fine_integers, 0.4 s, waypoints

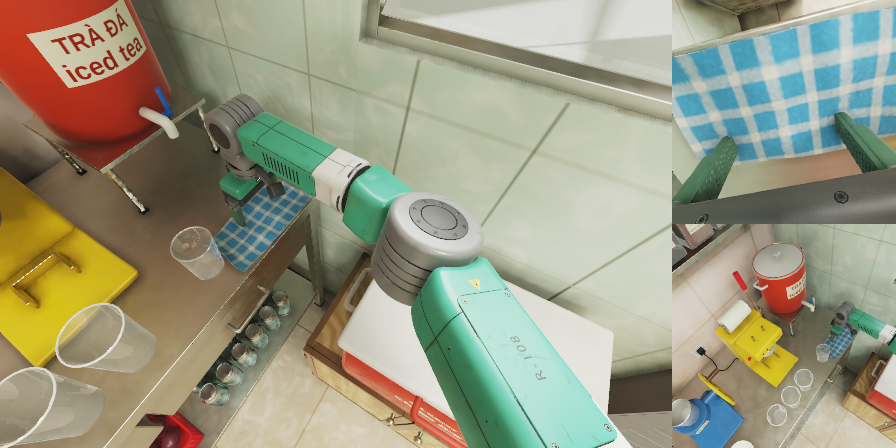R 604 -324 795, 10 0 -99, 0 100 0, 97. Base. Camera 237 -61 1324, 29 -48 -83, -85 -52 0
60365,-32449,79537,-29,30403,-64,9714,0,0,0

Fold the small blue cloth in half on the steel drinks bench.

60718,-33094,79306,-23,30327,1,9713,-14,0,0
